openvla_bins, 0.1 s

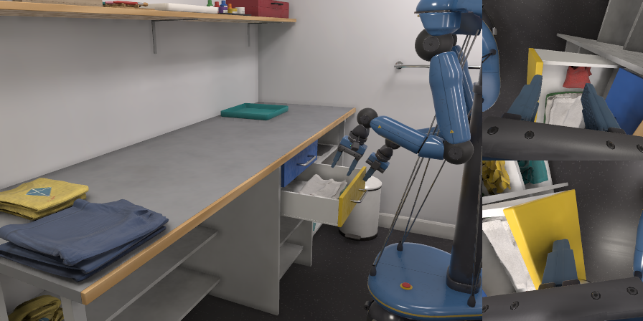R 601 85 2013, -42 77 47, 78 58 -24, 0. L 396 31 1646, -32 84 43, -83 -47 30, 57. Base. Camera 1273, -2 -96 -29

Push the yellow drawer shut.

121 127 132 130 127 131 0 128 128 128 128 128 128 153 128 128 128
